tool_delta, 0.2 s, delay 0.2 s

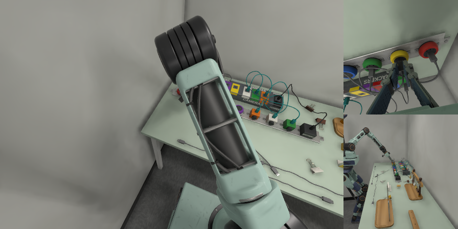R 134 656 628, 23 82 52, -91 -1 41, 15. Base. Camera 725, 0 82 58, 100 0 0

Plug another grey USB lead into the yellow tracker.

R511498512500503500485 B500500500
